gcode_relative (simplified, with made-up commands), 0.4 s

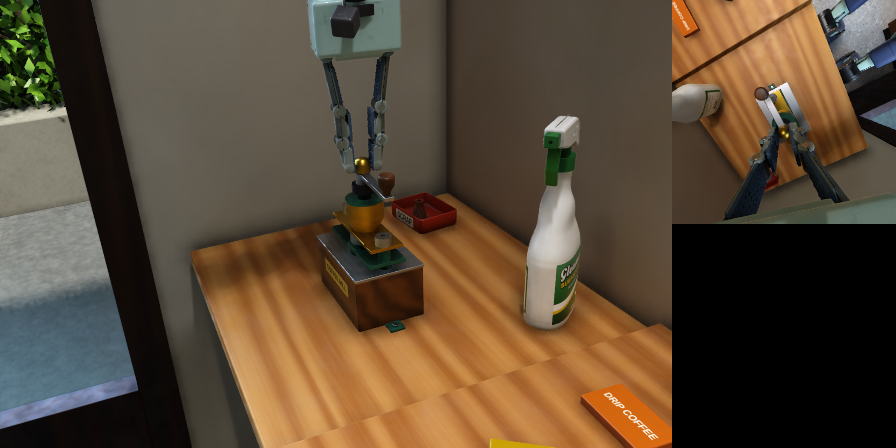R 543 62 206, 0 0 -100, -95 32 0, 19. Base. Camera 194 -598 466, 38 82 -43, 89 -45 -7

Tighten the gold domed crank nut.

G91 G1 X0.0 Y0.0 Z0.0 A-0.3 B-0.4 C-51.1 S9.6
